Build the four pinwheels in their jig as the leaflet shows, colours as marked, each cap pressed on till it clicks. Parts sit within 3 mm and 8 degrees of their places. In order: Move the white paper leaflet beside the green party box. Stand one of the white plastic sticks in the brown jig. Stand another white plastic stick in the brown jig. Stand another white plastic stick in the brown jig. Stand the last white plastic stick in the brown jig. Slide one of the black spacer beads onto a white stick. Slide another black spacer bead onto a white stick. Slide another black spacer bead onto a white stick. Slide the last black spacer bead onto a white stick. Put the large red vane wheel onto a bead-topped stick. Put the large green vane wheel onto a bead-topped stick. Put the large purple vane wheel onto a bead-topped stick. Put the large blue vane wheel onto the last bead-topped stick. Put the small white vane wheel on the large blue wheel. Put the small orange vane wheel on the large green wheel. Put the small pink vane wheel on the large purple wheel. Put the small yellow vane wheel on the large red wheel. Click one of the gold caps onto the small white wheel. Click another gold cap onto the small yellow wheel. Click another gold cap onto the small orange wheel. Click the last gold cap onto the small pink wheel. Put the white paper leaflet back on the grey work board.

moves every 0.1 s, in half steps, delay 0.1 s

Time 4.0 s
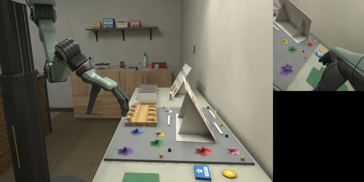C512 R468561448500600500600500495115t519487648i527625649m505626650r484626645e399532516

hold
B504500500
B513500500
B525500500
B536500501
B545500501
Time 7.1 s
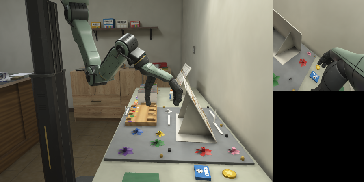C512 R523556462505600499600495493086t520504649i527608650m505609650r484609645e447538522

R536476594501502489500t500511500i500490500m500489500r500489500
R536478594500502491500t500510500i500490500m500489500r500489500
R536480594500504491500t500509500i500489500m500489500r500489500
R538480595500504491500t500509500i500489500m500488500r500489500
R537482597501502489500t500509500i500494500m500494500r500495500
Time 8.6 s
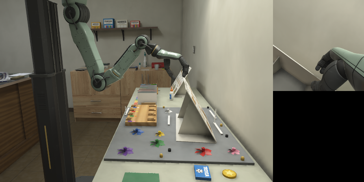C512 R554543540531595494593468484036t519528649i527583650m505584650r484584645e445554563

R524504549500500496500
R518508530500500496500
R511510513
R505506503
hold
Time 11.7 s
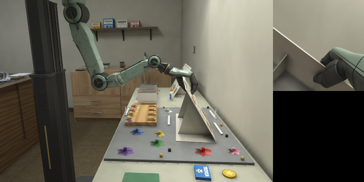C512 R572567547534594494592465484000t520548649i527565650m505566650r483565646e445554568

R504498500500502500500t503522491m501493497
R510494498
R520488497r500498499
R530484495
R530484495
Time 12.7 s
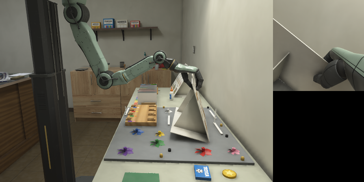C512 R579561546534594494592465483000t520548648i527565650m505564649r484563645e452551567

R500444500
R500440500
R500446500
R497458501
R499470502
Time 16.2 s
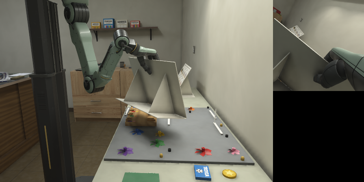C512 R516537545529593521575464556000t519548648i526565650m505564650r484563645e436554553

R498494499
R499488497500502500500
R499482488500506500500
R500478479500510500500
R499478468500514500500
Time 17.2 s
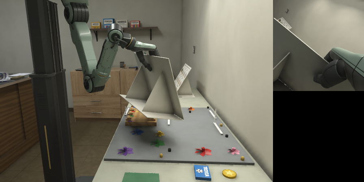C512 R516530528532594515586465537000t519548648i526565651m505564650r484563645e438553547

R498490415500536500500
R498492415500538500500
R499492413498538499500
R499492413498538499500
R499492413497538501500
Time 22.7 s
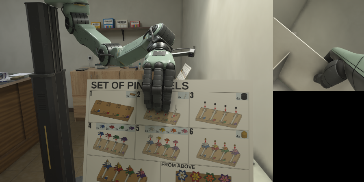C512 R514538382494594465484465408000t519548648i526565650m505564650r484563645e469511499

R500530500e501534498
R499520502e501530498
Re501518498
R499496502
hold
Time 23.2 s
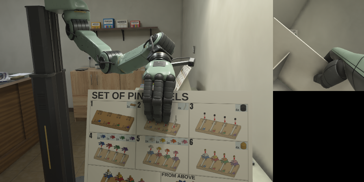C512 R514544382494594465484465408000t519548648i526565650m505564650r484563645e469519499

hold
hold
R502504501
R504508502
R504516502501500498500
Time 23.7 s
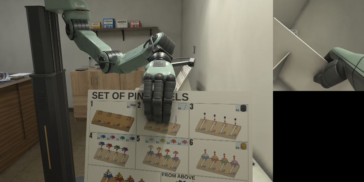C512 R514545382494594465484465408000t519548648i526565650m505564650r484563645e469519499

R501526503
R499536502
R499542502
R500540500
R499536502
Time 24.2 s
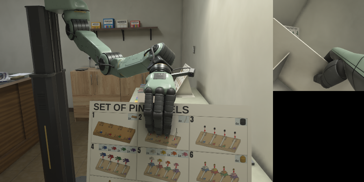C512 R515554382494594466484466408000t519548648i526565650m505564650r484563645e468521500

R499530502
R499530502
R500524500
R499518502t502520492i501484493m500496498r500499500
R500512504
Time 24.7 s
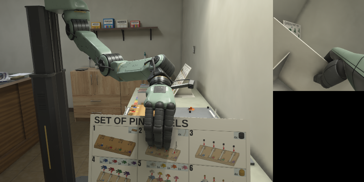C512 R514563382494594466484465408000t519548648i526565650m505564650r484563645e468523500

R501510507
R504508514i499486494
R504510522
R504514527
R505516528
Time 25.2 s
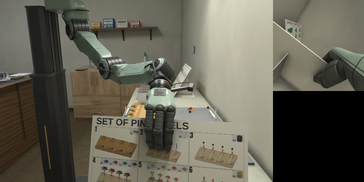C512 R515566386494594466484465408000t520548648i529564650m505564650r484564646e468527502

R505514525
R502514522
R501512514
R502508510
R501506507
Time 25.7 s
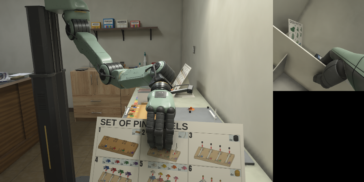C512 R516569391494594465484465408000t520547649i529564650m505564650r484564646e467534507

R501506507
hold
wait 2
R500498500
hold
hold
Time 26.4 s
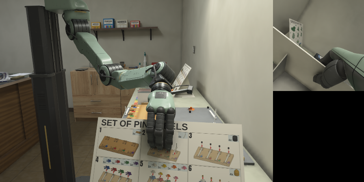C512 R516569393494594466483465408000t520547649i529564650m505564650r484563646e467535508

hold
hold
R500498500r500498499
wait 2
R500502500t500515495i498490496m500498499
Rt500504499i499497499m500499500r500499500
R498502499t500499500i500501500m500501500r500501500
R499502497
Ri501501500m500502500r500502500
Rt500500499i501501500r500502500
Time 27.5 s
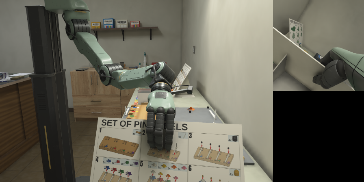C512 R516569393494594466484465408001t520544649i529565650m505565650r483564645e467535508

R501496503t500498499i501504500m500504500r500504500
R502490505t500494499i500508500m500507500r500509500
R502482510t500489500i499510500m500510500r500510500
R501474514t500488500i498511500m500511500r500513500
R505464521t499489500i498511500m500511500r500511500
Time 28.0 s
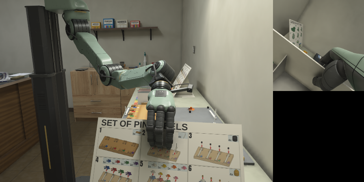C512 R517568393494594466484465408014t520539648i529572650m505572650r483572645e467536509

R505456525i499508500r500509500
R505450530t500497500m501505500
R505444532
R506446531
R506452526
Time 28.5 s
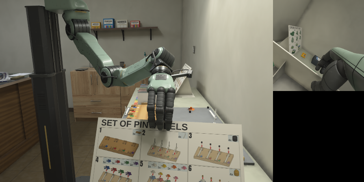C512 R518555401495594465484465408036t519528648i527583650m505584650r483584645e468538512

R505460521
R503468515
R502480510
R501488507
R500494504
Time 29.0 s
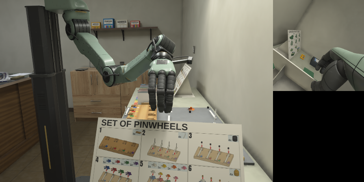C512 R519545406495594466484465408036t520528648i527583650m506584650r483584645e470537513

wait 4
R500500500
hold
hold
Rt500499501i500502501m500499500
R500500500t499490502i498513502m500491495r501494497
Rt500476502i496527502m501477475r502475482
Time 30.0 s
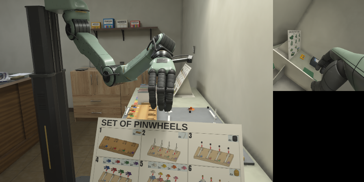C512 R519545406494594466484465408037t520528649i527585651m506584650r483584645e470537513

Rt500467500i494531499m502470453r502467462
Rt501469497i494528496m502480450r502471445
Rt500480497i496517496m501494470r501488453
Rm501498489r501498474
Rm500499494r501501491
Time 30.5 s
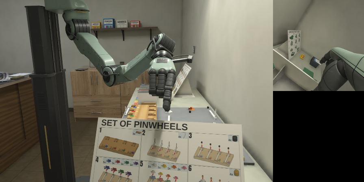C512 R519545406494594466484465408082t519488648i520625649m508554595r486548585e470537513

hold
R500496500t500504501i500496501r500500499
R501490503t500507501i499493502
R506486514t500510501i499491501
R516488529501496498500t500511500i500490500
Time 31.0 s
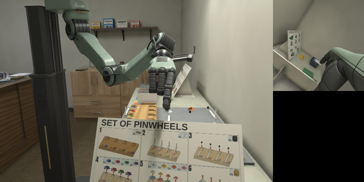C512 R519543407494594466484465408075t519493649i519621650m508552590r487548580e470537513

R526498545502494496500t500511500i500489500
R533508561503492495500t500511500i500490500
R542518575504490493500t500510499i500490499
R547524582504488493500t500510494i500489493
R550530588504488493500t501511486i501489488
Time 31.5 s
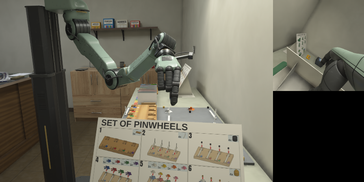C512 R528545423501595467489468406049t519509648i519603649m508552589r487548580e472543520

R550532588506488494500t502511483i502490484
R550532588506488494500t502506488i503491487
R550530588506488494500t501506492i502491492
R549532587506490492500t501507496i502490497
R549532587506490492500t501510498i501490500
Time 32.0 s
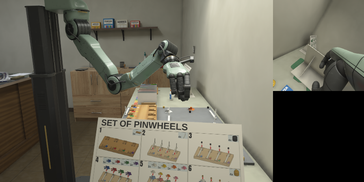C512 R543553447511595472498472404027t522523630i522586630m508552589r487548580e472552533

R549534587506488494500t500509499i500495500
R550534585506488494500t500506500i500495500
R550534585506488492500t500506500i500496500
R549532587506488492500t500496500i500498500r500500499
R549534587506488494500t501501499i501494498m500500498r500500497
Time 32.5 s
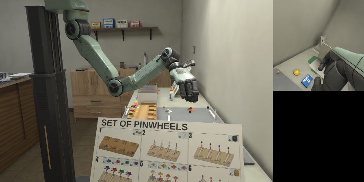C512 R557563471520595478506476403010t522535629i523576631m508552589r487548580e472558545

R550534585506488494500t500499500i500499500m500500501r500500499
R549534587506488492500t500503500m500500501
R549534587506490492500t500503501i500501501
R550534585506490492500t500504498i501496498m500500498r500500499
R550534585506488494500t500501500i500500499m500501500r500500501
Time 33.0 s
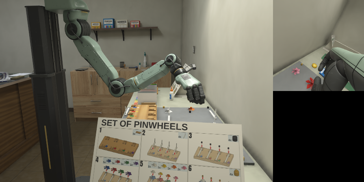C512 R571572496528595485515480403009t522535629i524575631m508552590r487548579e471561556

R549534587506488494500i500499500
R549534587508488493500t500500501i500502501m500500501
R549534587508490493500i500501501
R550534585506490494500
R550534585506488494500t500501500
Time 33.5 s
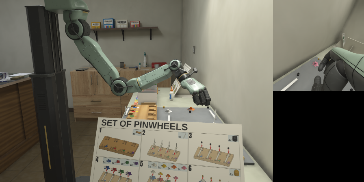C512 R585582520535594494523485404007t522537629i524575630m508552589r487548580e473562564

R549534587508488493500
R550534585508490493500
R550534585507490495500
R550534585507490495500
R550534585508490493500
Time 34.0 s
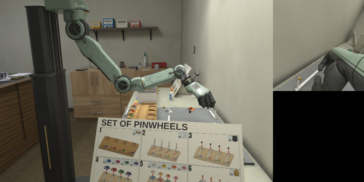C512 R599591544539592503532489406007t523538629i524575631m508552589r487548580e477559572

R549534583506490492500
R545534576506490494500
R540528565505492496500
R533524552505494496500
R524520536504496497500
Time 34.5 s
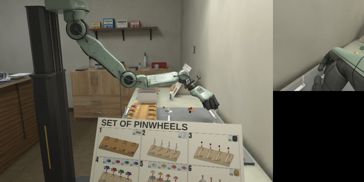C512 R611600565543590511540492408007t522538629i524575631m508552589r487548580e484553579

R515514519
R506506506
R502502501
R501500498
hold
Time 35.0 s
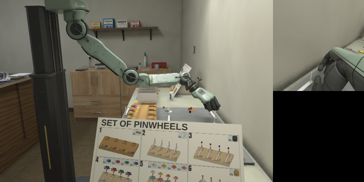C512 R614603569543589513541493409007t522538629i524575631m508552589r487548580e488549581

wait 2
R502504501
R505508503501498498500
R510514503
R512520502
R515520506
